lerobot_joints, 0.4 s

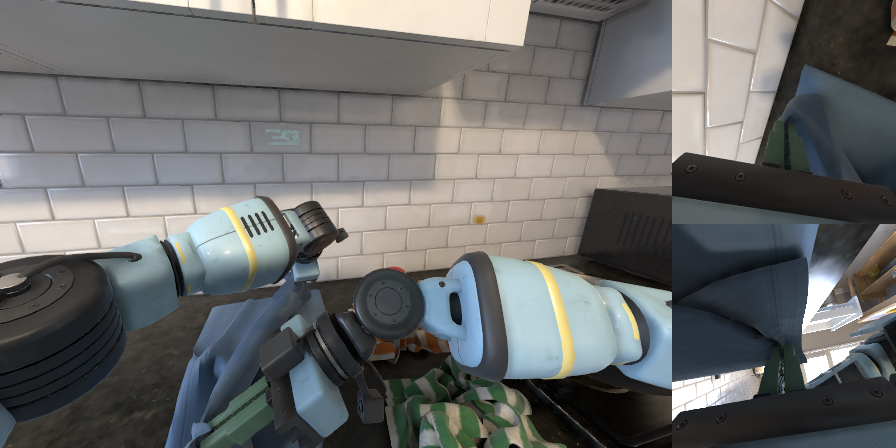R joints 133 23 -93 104 140 -40 132, 409 115 1023, -28 82 -50, -95 -33 0, 4. L joints 137 3 -102 49 66 -75 -20, 773 97 1022, 66 27 -70, -66 -24 -71, 4. Torso joints 335. Base. Head 0 15. Camera 231 0 1284, 97 0 -26, 0 -100 0
{"right_j1.pos": 133.1, "right_j2.pos": 22.8, "right_j3.pos": -92.6, "right_j4.pos": 103.8, "right_j5.pos": 140.2, "right_j6.pos": -40.1, "right_j7.pos": 132.3, "right_grip.pos": 3, "left_j1.pos": 137.4, "left_j2.pos": 2.7, "left_j3.pos": -101.9, "left_j4.pos": 49.1, "left_j5.pos": 66.3, "left_j6.pos": -75.5, "left_j7.pos": -19.6, "left_grip.pos": 3, "t1.pos": 334.6, "forward.pos": 0.0, "left.pos": 0.0, "turn_left.pos": 0.0, "pan.pos": 0.0, "tilt.pos": 15.0}

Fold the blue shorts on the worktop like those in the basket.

{"right_j1.pos": 132.8, "right_j2.pos": 22.8, "right_j3.pos": -92.5, "right_j4.pos": 103.8, "right_j5.pos": 140.2, "right_j6.pos": -40.7, "right_j7.pos": 131.8, "right_grip.pos": 0, "left_j1.pos": 137.0, "left_j2.pos": 2.5, "left_j3.pos": -102.0, "left_j4.pos": 48.7, "left_j5.pos": 65.8, "left_j6.pos": -74.9, "left_j7.pos": -19.4, "left_grip.pos": 1, "t1.pos": 334.7, "forward.pos": 0.1, "left.pos": 0.1, "turn_left.pos": 0.0, "pan.pos": 0.1, "tilt.pos": 15.0}
